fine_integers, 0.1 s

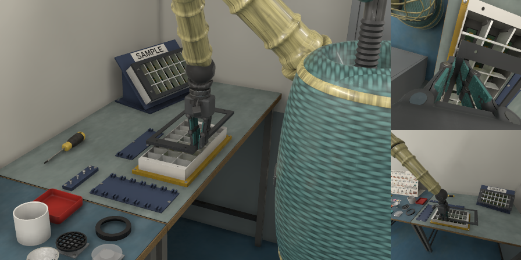R 448 -417 87, -1 0 -100, 97 -23 -1, 14. Base. Camera 185 1009 790, 17 -89 -42, -98 -20 2
44817,-41711,8684,-24624,-19482,128,1435,0,0,0

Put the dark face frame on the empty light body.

45322,-38187,8560,-24536,-19588,128,1,1,1,4
